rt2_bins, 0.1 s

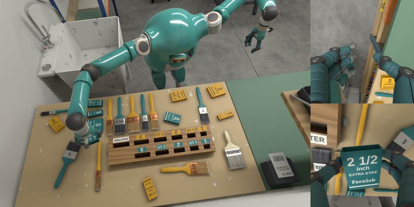R 452 -658 140, -5 -10 -99, 0 -100 10, 66, tips 0 -42 145, 12 41 146, -12 41 146. L 277 422 177, -1 1 -100, 99 -16 -1, 41, tips 0 29 146, 12 -29 147, -12 -29 147. Base. Camera 842 -411 1010, -46 14 -88, 37 93 -5

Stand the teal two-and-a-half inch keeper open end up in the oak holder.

0 131 132 134 125 116 139 150 128 128 128 128 128 128 128 128 128 128 128 128 128 128 128 171 128 128 128 128 128 128 128 128 128 128 128 128
